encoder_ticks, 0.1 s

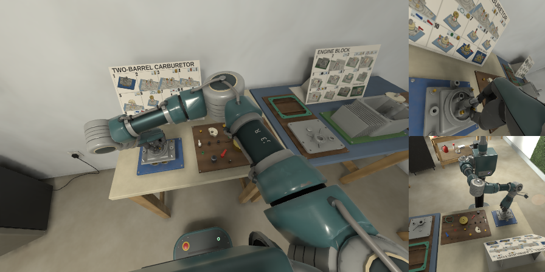R joints 92 -6 -101 92 69 -114 132, 456 114 93, -6 -17 -98, 77 -64 6, 0, tips 15 36 124, 16 58 126, 7 44 65, -10 43 57, -22 41 52. Torso joints 688. Base. Head -10 52. Camera 128 -13 554, 60 -11 -79, -17 -98 0
3089,1982,895,3094,2833,751,3546,0,15,36,124,16,58,126,7,44,65,-10,43,57,-22,41,52,688,0,0,2048,1934,2640

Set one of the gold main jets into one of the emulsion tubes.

3089,1982,895,3094,2833,751,3546,8,15,30,124,15,64,126,7,43,68,-10,43,59,-22,41,54,688,0,0,2048,1934,2640
